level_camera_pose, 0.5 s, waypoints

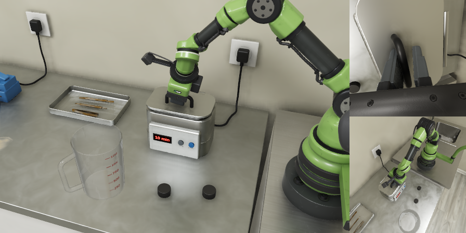R 15 520 786, -10 92 38, 28 -34 90, 17. Camera 1573, 0 60 80, 100 -1 0
R504630446490592538528466590017

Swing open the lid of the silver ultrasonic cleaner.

R508616458483597518530487595017
